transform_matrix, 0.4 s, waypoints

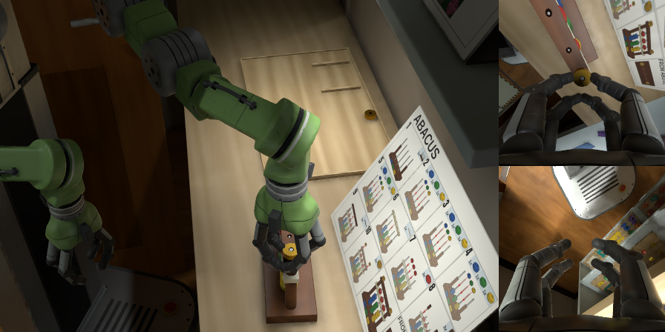R 168 -186 42, 0 0 -100, 46 89 0, 30, tips 18 -23 146, 18 23 147, -18 23 147, -18 -23 147. L 549 -180 173, 0 0 -100, 98 -18 0, 20, tips 19 18 146, 18 -18 146, -18 -5 145, -18 5 145. Base. Camera 721 -854 982, -24 71 -66, 96 29 -4
right matrix: -0.890 0.456 0.000 0.168 0.456 0.890 0.001 -0.186 0.000 0.001 -1.000 0.042; gripper: 0.030; thumb: 0.018 -0.023 0.146; index: 0.018 0.023 0.147; middle: -0.018 0.023 0.147; ring: -0.018 -0.023 0.147
left matrix: 0.180 0.984 -0.002 0.549 0.984 -0.180 -0.001 -0.180 -0.002 -0.002 -1.000 0.173; gripper: 0.020; thumb: 0.019 0.018 0.146; index: 0.018 -0.018 0.146; middle: -0.018 -0.005 0.145; ring: -0.018 0.005 0.145
base: 0.000 0.000 0.000

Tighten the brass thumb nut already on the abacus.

right matrix: -0.890 0.456 0.000 0.168 0.456 0.890 0.000 -0.186 0.000 0.000 -1.000 0.042; thumb: 0.018 -0.023 0.147
left matrix: 0.456 0.890 -0.005 0.545 0.890 -0.456 -0.001 -0.178 -0.003 -0.004 -1.000 0.174; gripper: 0.005; thumb: 0.018 -0.006 0.135; index: 0.020 0.017 0.127; middle: -0.018 0.025 0.125; ring: -0.018 -0.025 0.125
